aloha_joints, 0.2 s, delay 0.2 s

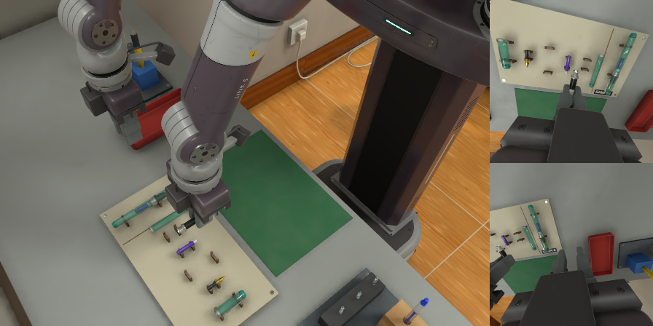R joints -3 52 18 85 1 25 3, 492 -163 125, 0 1 -100, -1 -100 -1, 22. L joints -21 59 23 74 8 22 13, 476 18 70, 1 -6 -100, -1 -100 6, 9. Torso joints 816. Base. Camera 644 347 721, -36 -46 -81, -78 62 0
[-0.361, 1.038, 0.394, 1.294, 0.144, 0.388, 0.219, 0.09, -0.060, 0.902, 0.314, 1.489, 0.010, 0.438, 0.060, 0.23, 0.816, 0.000, 0.000, 0.000]

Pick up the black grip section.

[-0.122, 0.669, 0.682, 1.505, 0.675, 0.331, -0.531, 0.00, -0.199, 0.913, 0.361, 1.488, -0.095, 0.264, 0.298, 0.23, 0.816, 0.000, 0.000, 0.000]
